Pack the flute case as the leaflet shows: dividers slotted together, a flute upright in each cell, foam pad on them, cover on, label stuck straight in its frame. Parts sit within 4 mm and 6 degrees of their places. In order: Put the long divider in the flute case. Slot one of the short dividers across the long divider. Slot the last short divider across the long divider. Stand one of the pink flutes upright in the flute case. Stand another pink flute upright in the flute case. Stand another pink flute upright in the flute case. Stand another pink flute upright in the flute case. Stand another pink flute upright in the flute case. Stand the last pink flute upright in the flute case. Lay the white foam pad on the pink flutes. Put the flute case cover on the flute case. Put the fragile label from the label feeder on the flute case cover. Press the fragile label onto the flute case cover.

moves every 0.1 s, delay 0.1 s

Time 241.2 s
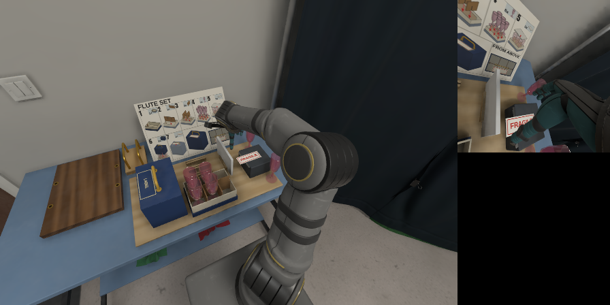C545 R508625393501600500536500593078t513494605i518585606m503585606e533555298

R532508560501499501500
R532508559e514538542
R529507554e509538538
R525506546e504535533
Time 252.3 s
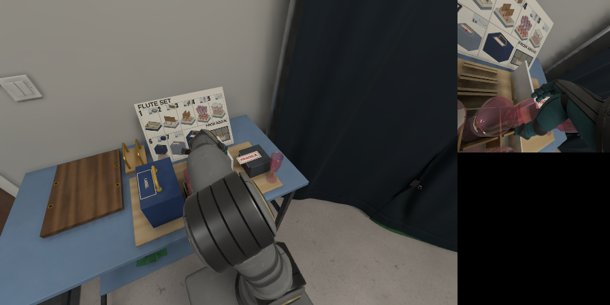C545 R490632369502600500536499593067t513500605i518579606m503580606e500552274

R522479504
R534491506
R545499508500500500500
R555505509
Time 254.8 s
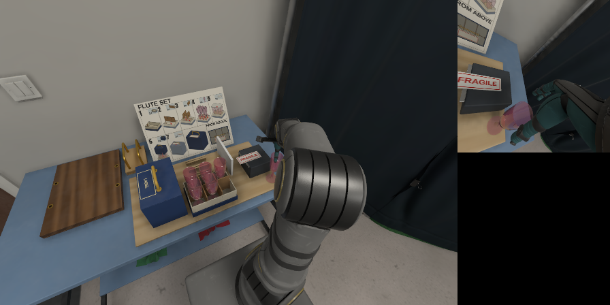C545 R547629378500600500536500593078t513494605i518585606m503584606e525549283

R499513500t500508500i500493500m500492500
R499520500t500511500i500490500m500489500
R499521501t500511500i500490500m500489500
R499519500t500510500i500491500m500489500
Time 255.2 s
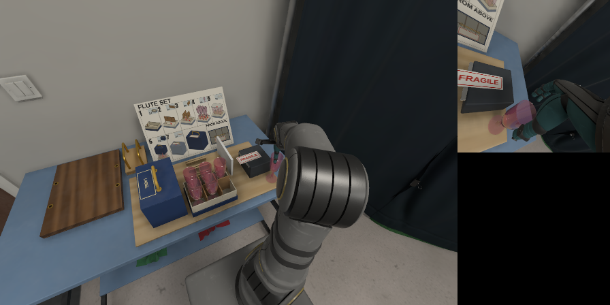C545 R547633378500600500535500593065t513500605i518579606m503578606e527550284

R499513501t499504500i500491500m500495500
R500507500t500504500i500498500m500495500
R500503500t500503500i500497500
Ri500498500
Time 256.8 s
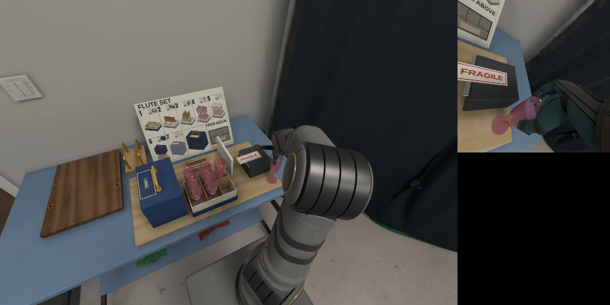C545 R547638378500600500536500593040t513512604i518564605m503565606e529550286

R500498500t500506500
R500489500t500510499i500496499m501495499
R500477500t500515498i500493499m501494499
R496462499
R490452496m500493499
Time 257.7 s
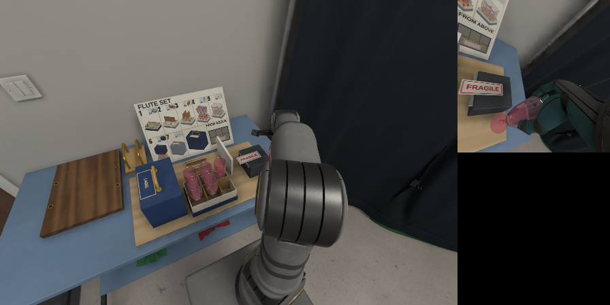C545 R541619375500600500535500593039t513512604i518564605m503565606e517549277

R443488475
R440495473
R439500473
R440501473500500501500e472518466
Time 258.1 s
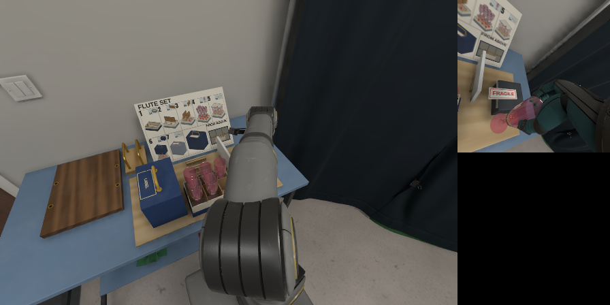C545 R523613367500600500535500594039t513512604i518564605m503565606e503552266

R445502475
R452501479
R464501485
R476501490
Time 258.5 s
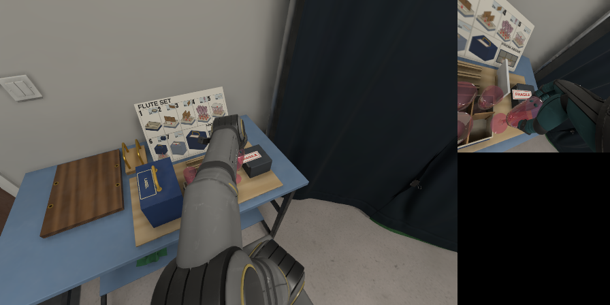C545 R504613358500600501535499593039t513512604i518564605m503565606e494558255

R488500495
R495500498
hold
hold
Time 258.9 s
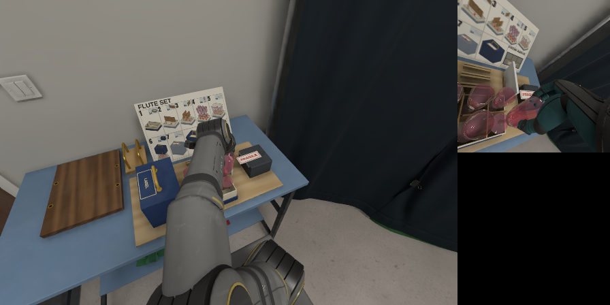C545 R497614355500600500536500593039t513512604i518564605m503565606e493560252

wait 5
R501500502
hold
hold
R501500501
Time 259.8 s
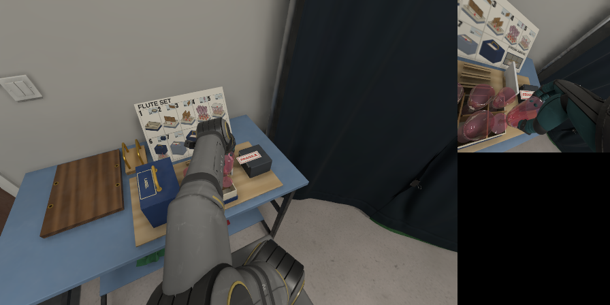C545 R497614355500600500535500594039t513512604i518564605m503565606e493560252

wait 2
R500501501500500498500
R500503500500500497500
R499503500500500497500
R500503500500500498500
R500505501
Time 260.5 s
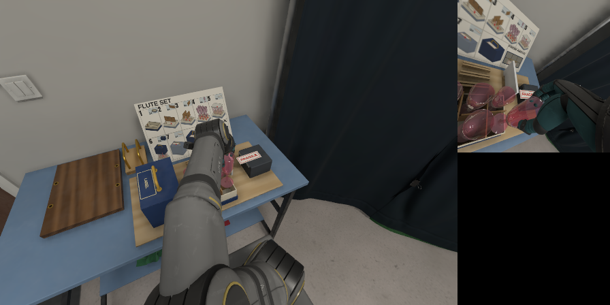C545 R497614355502600500536499593039t513512604i518564605m503565606e492560252

R500508501
R499511502
R498512502
R498513503
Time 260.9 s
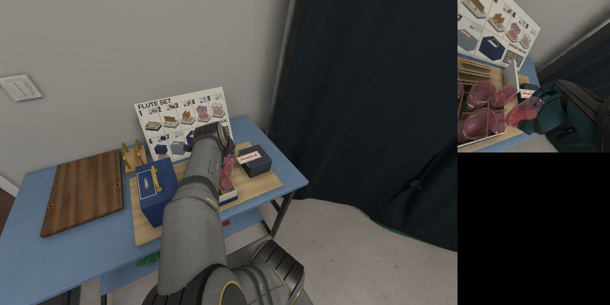C545 R497617355503600500535498593039t513512604i518564605m503565606e491560252

R498513503t501513498i499494499m501492497
R498514503
R499516501
R500521500
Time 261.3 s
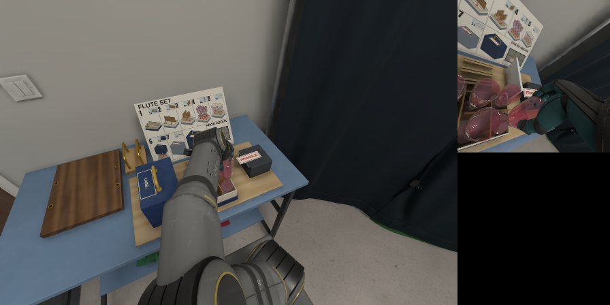C545 R496621356503600500536499593039t513512605i518564605m503564605e491560253

R502526500
R502529500
R501528500
R501522500
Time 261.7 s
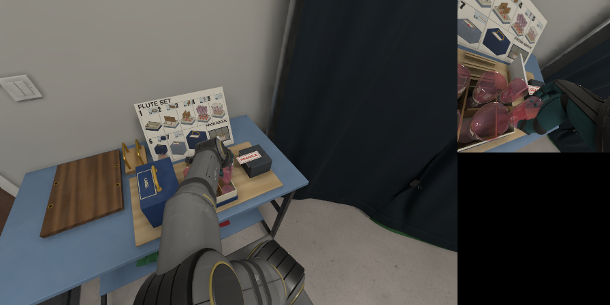C545 R496630356503600500536498593039t514512605i518564605m503564605e490560255

R500515501
R501510501
R500506501
R501504501
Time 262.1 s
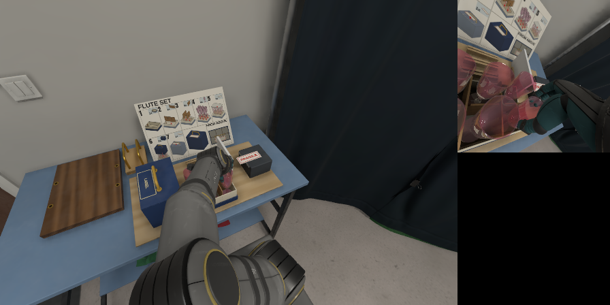C545 R496636356503600500536499593039t514512605i518564605m503564605e489560258

hold
R500502501
R500501501
hold
hold
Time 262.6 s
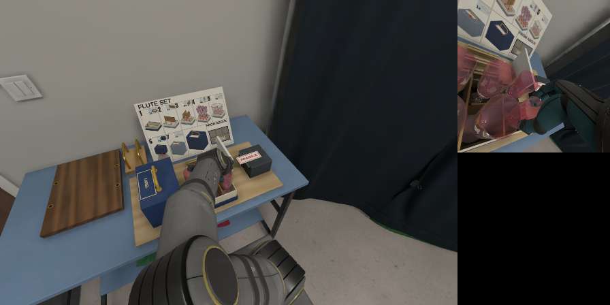C545 R496637356503600500536498593039t514512604i518564605m503564605e489560258

R500500501t500507500i500497500m500497500
R500499501t500501500i500499500m500499500
Rt500499500i500501500m500501500
Rt500499500i500502500m500502500
R502500500t500498500i500503500m500502500
R503499500t500498500i500503500m500503500
R503493500t500492500i500509500m500509500
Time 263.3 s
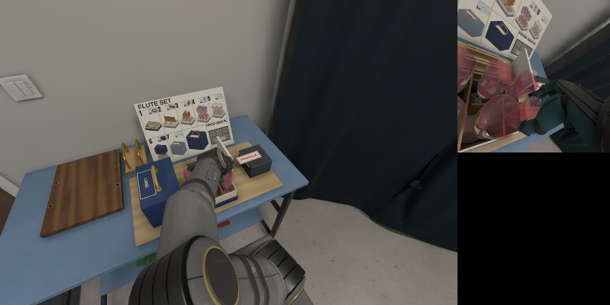C545 R496637356503600500536498593044t514509605i518566605m503567605e489560258

R502485500t499488500i500514500m500513500
R501478500t499490500
R500476501
R500479501e500502493
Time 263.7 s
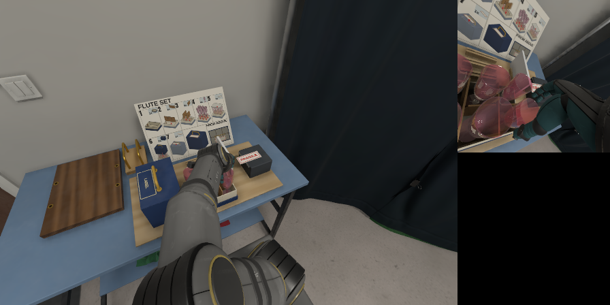C545 R497632355503600501535498593068t513499605i518579605m503579605e490560256

R501485501
R500492501
hold
R500499501
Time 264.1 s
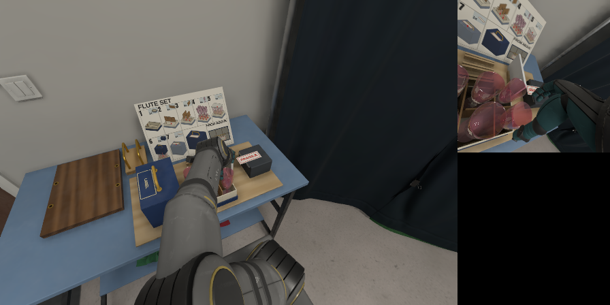C545 R497627356503600501535498593070t513498605i518581605m503580605e490560254

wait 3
Rt500499500i499501500m500496499
Rt500497500i497504500m500480494
Rt500494499i496507499m501462477
Rt500493499i496507499m502462464
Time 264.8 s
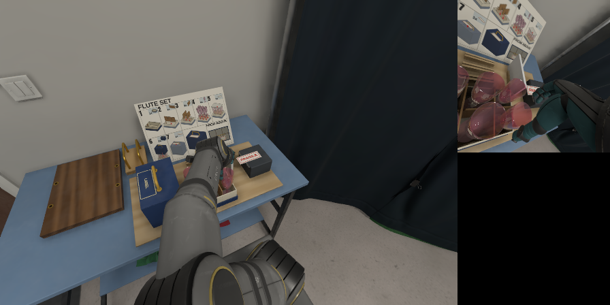C545 R497627356503600500535498593067t512496605i516583605m503568602e490560254

Rm501476465
Rm500492480
Rm501498491
Rm500500496
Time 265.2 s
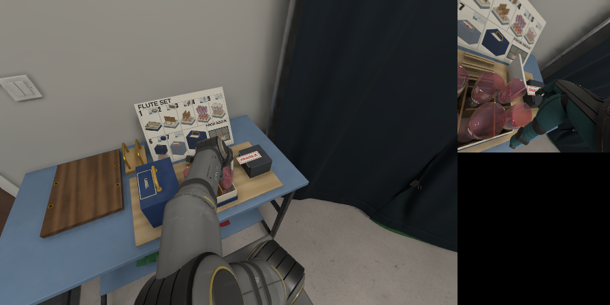C545 R497627356503600500536498593060t512490603i513589604m505537566e490560254

R501500501t500507501i499498501
R502498505500505506500t500512501i499492501m500500498
R504496509500511514500t500515501i499489501
R506494515500519523500t500512500i500488501
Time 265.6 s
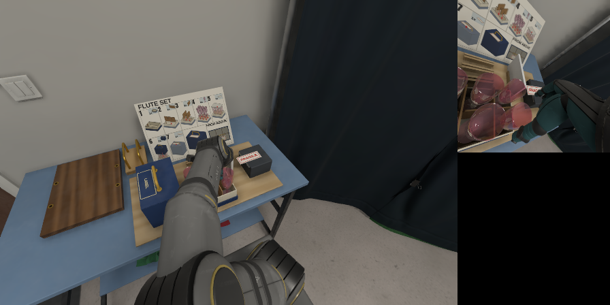C545 R497627356500600500538500592049t513498605i512584606m505537563e490560255

R508493519501524530500t500512500i500492499
R509492522501528535500t500513500i500492499
R509491523501531538500t500515500i500490500
R509492523501532540500i500488500
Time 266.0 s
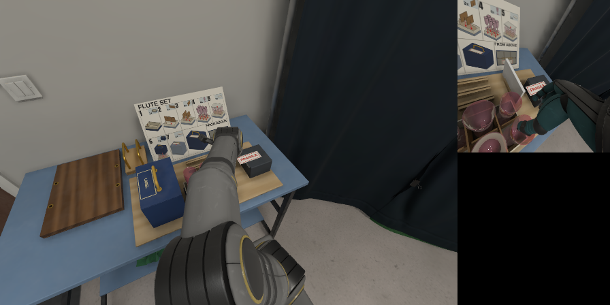C545 R498624362465594506560517578029t513513605i512572605m505537562e495556261

R508493522501532540500t500502500i500488500
R508495520500532539500t500502500i500495500
R508497518497532539500t500501500i500494500
R508501516494532539500t501504499i501495499
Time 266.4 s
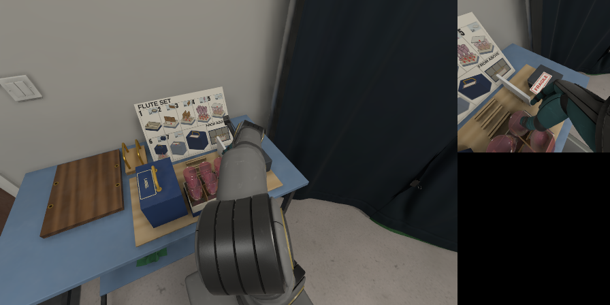C545 R499621370432568527570549552017t513519605i512561605m505536562e503552268

R508503513492532539500t500501500i500497500
R509506510490532538500t501506499i501494499
R509508508487531538500t501512497i502488497m500500498
R509511505485530538500t500499500i500501500m500500501
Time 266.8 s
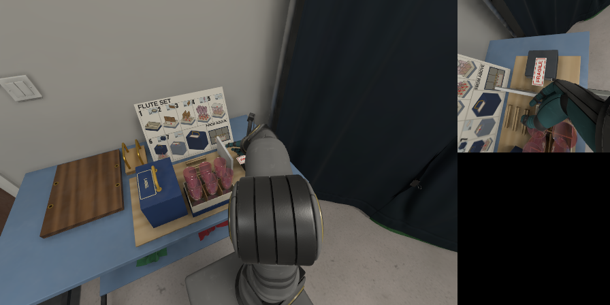C545 R502621375423537551553582521010t513523604i513555605m505536562e511550273

R509513503482528538500t499496501i499504501m500500501
R510515500481527538500m500500501
R510517499479526538500
R510518497478525538500
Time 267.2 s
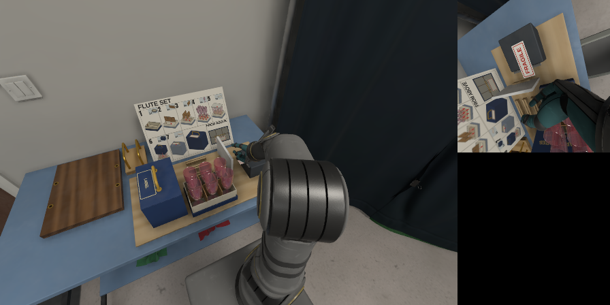C545 R505625377432516571512599489012t513522605i513556605m505537563e519549279

R509519497476524538500
R507520497475523537500e534506518
R506522497474523537500
R504524498472521536500
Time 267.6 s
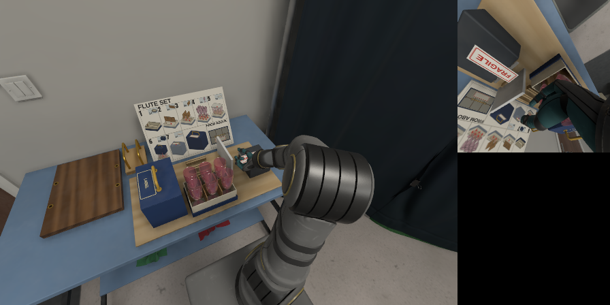C545 R509632376449511585462586466012t512522605i513557605m505537562e529550285

R502526498471520536500
R498530499468517535500
R496532499467515533500
R495532500469512530500
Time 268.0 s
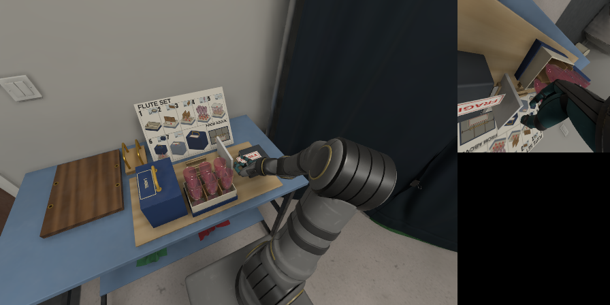C545 R510641375463524590422545456012t512522605i513557605m505537562e543555293

R495529500473510526500e532528524
R496522500479507520500
R497515500485505514500
R498508500
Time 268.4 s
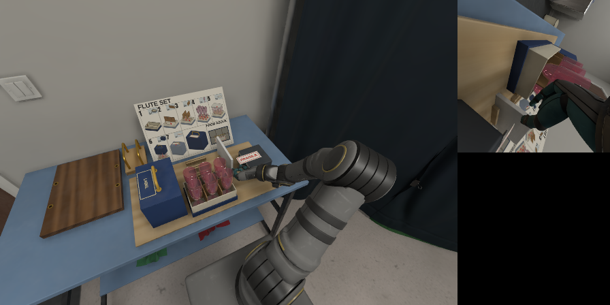C545 R508651375463540584410506458012t512522605i513557605m505537562e554565301

hold
R500501500499500500500
hold
hold
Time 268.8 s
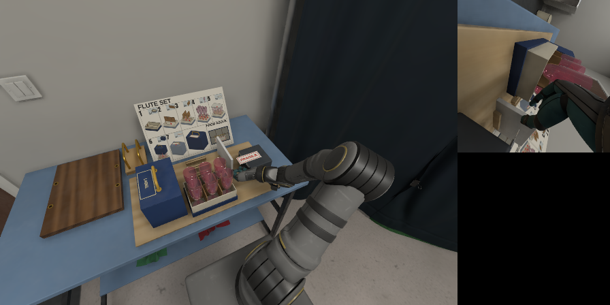C545 R508653375463542583409500459012t512522605i513557605m505537562e556567303

hold
R496503506
R493507512
R489511519
R488512520
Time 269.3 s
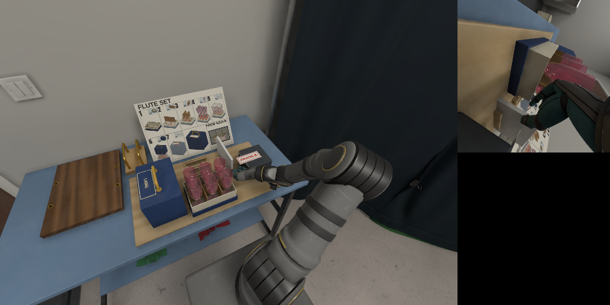C545 R507654377463542583409500459012t512522605i513557605m505537562e556568305

R489510518
R492507513
R496503508
hold
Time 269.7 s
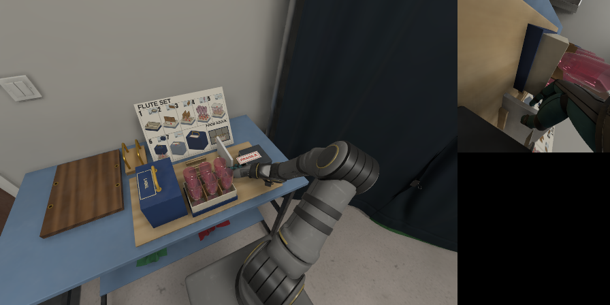C545 R503657383463543582409500459012t512522605i513557605m505537562e557573310

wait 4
R499500500
hold
hold
Rt500507500i500495500
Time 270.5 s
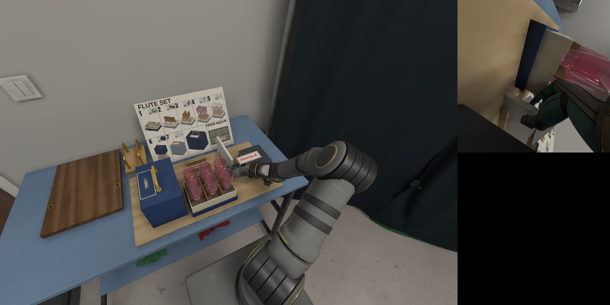C545 R503658383463543583409500459012t512522605i513557605m505537562e557573311

hold
Ri500494500
Rt500506500i500494500
Rt500505500i501494500
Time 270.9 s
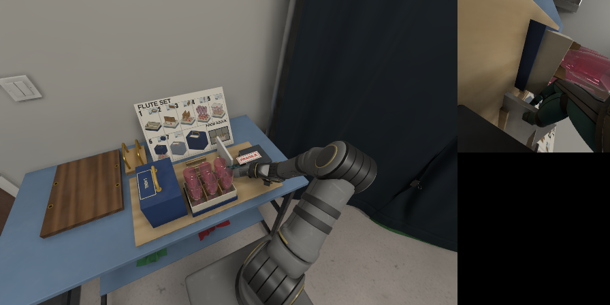C545 R503658383463543583409500459003t513528605i513552606m505536562e557573311

Rt500505500i501494500
Rt501504498i501495498
R500500500t501512495i502488495m500500498
Rt502519492i503481491m500500497
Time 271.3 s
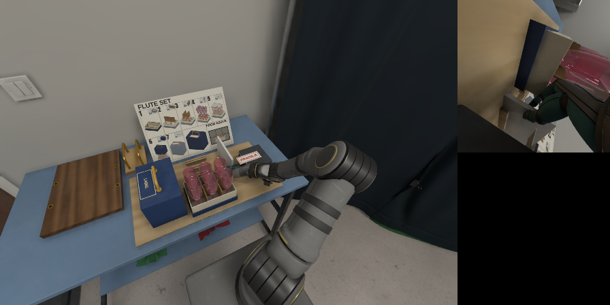C545 R503658383463543583409500459000t513530605i513548606m505536562e557573311

Rt502520491i503481491
Rm500500497
Rt502518492i501481491m500500497
Rt502517493
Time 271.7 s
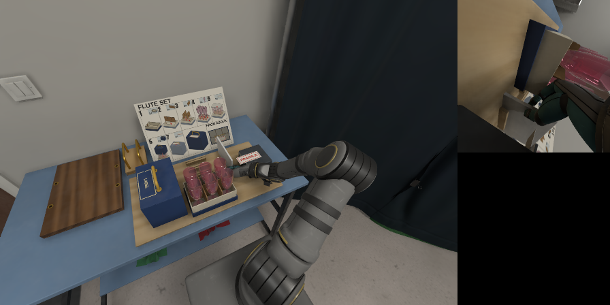C545 R503658383463542583409500459000t513534603i516547605m505537559e557573311

Rm500500497
hold
hold
Ri503482492m500500498
hold
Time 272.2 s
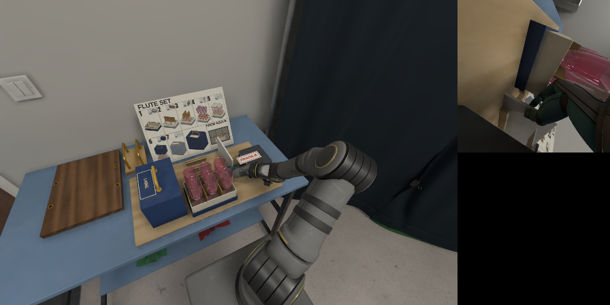C545 R503658383463543582409500459000t513533604i514546605m505537555e557573311

hold
R500490500i502482491m500501498
R500479500
R500466500501499500500
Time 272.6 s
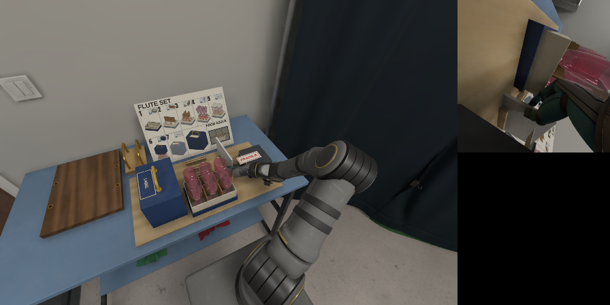C545 R503656383463543582409500459000t513533604i515546605m505537553e557573310

R500458500502498499500
R500448500504498498500
R500441500506496496500
R501442498511492494500e475474470
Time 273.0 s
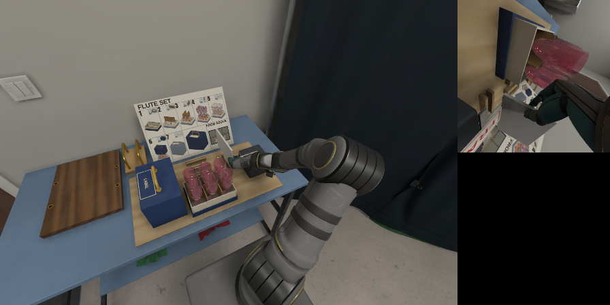C545 R503641383462541583410503457000t513533604i514546605m505538553e550564304

R502449495517487491500
R505462492523482489500
R505474491527479487500t504518492i503483492
R505484490528478487500
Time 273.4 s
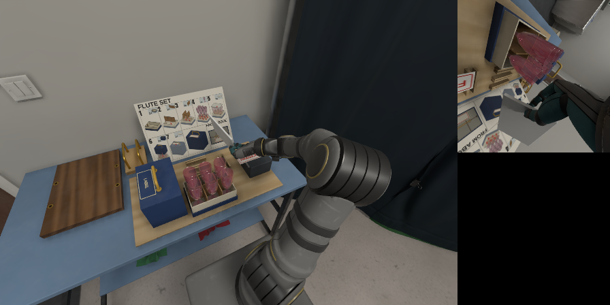C545 R504624381453528583419523446000t513533604i514546605m505538553e542555294

R505489490528478486500
R506492490528478487500
R506493490528478486500
R505495490528478487500
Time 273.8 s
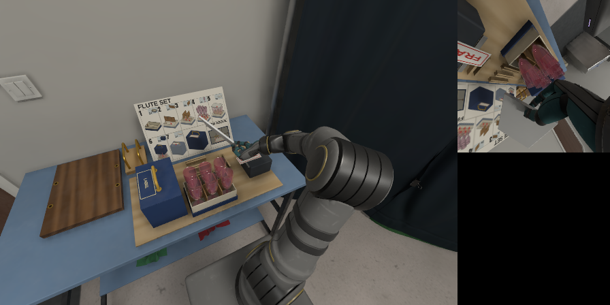C545 R505619377435510575441554441000t513533604i514546605m505538553e541554292

R503497490529477487500
R501499490529477488500
R500501490528476488500
R498504490528476489500
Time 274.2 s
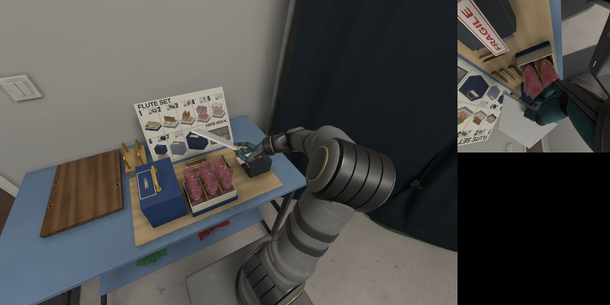C545 R505618373417499556466581452000t513533604i514546605m505538553e541554291

R495507489528476489500e506502501
R491511489527475491500
R489515488526475491500
R487516489523477493500
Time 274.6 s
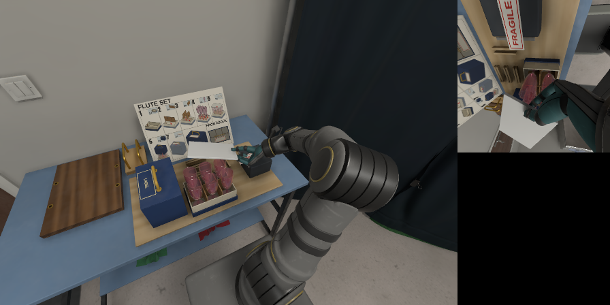C545 R503620368404496529489596475000t513533604i514546605m505538553e543555292

R488516491520480494500
R490513493515485496500
R493509495511489497500
hold
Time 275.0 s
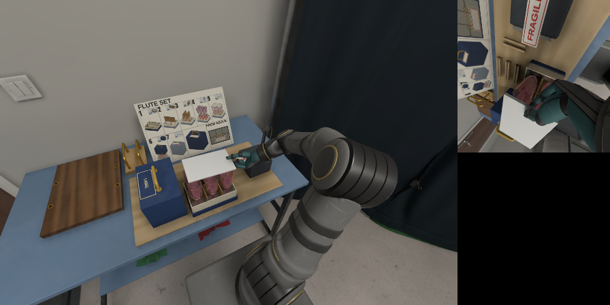C545 R499626364400499505499600497000t513533604i514546605m505538553e545556294

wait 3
R500500501500500500500
hold
hold
R499502500
R498503500
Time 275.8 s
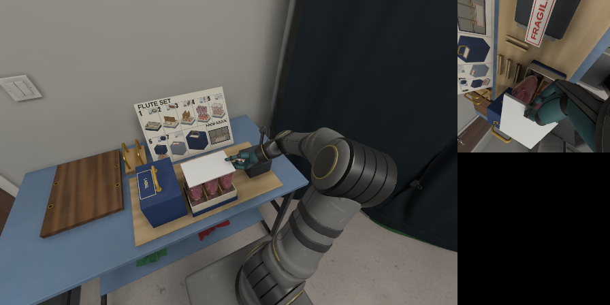C545 R498627363400500502500600500000t513533604i514546605m505538553e545557295

R498505500500501499500
R498506501
R498506501500501499500
R498505501
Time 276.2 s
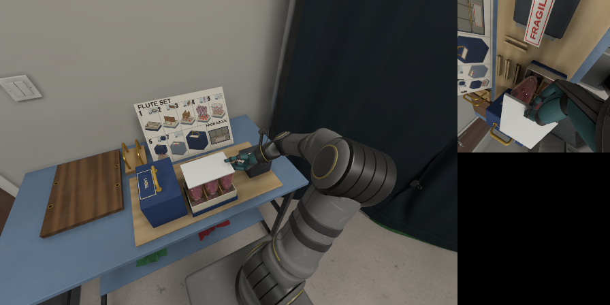C545 R498628363400500502500600500000t513533604i514546605m505538553e545557295

hold
R499502500
R499504500
R499508500
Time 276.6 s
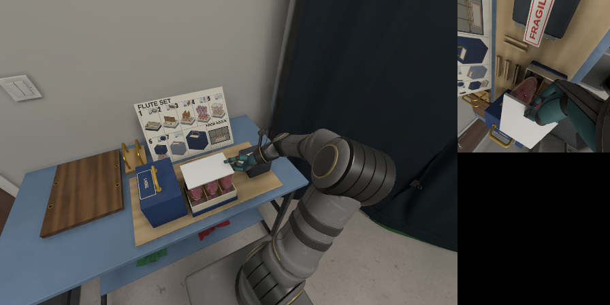C545 R497629363400501503501600500000t513533604i514546605m505538553e545557295

R500509500
R500508500
R500506501
R500504501
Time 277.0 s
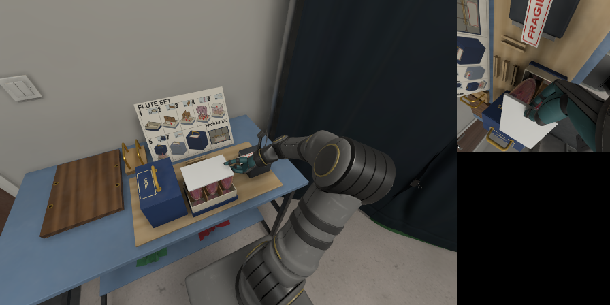C545 R497632363400501503501600500000t513533604i514546605m505538553e547558297

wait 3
Rt502509497i502491497
R500499500t500501500i500499500
Rt500499500i500501500
Rt500499500i499501500
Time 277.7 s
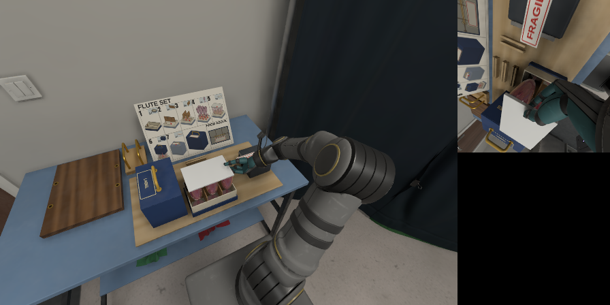C545 R497633363400501503501600500000t513531604i514547605m505538553e547559297

Rt500499499i499501499
R501500501t501498499i500502499
R508500504t500493500i499507500m500499504
R516500508t500492500i499509500
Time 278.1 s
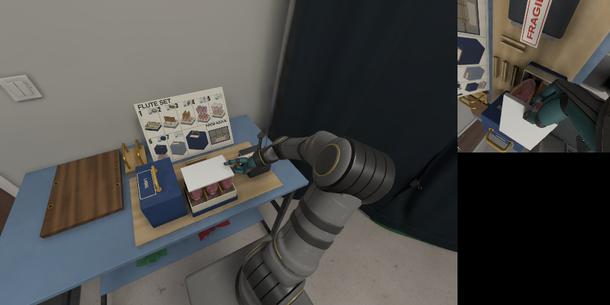C545 R498633363400501503501600500002t513529604i513549605m505538553e547559297

R522497509i500506500m500499507
R523491508t500497500i500502500m500500504
R522481504m500501503
R520473500t500501500m500500502
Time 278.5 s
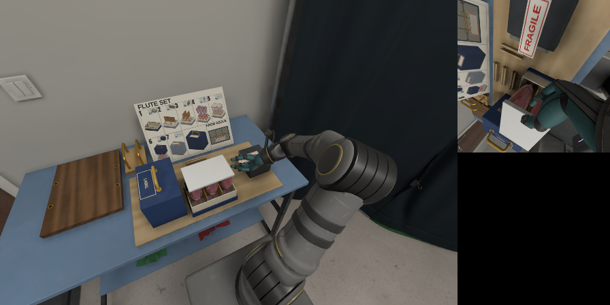C545 R505631366400501503501600500012t513522604i513557605m505536559e549560298

R516473498m500500502
R512478497m500500502
R507487499500500500500m500500502
hold
